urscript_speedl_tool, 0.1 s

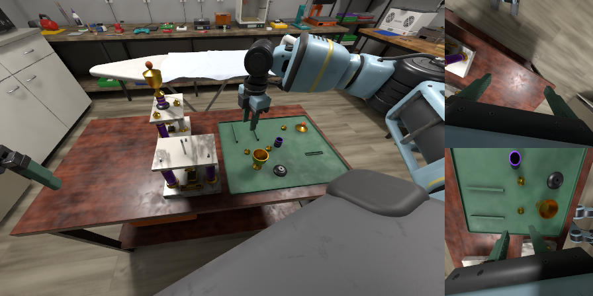R 96 343 415, 0 100 -1, 40 -1 -91, 41. L -386 266 112, 0 100 0, -90 0 -44, 110. Base. Head -26 49. Camera 511, 0 76 65, 100 0 0

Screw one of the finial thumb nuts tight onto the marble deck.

speedl(in_tool([0.231, -0.031, 0.058, -0.01, 0.01, -0.25]), a=5) # right
rq_move(161) # right
speedl(in_tool([0.000, 0.000, 0.000, 0.00, 0.00, 0.00]), a=5) # left
rq_move(0) # left
set_base([0.000, 0.000, 0.00])
set_head([0.00, 0.00])
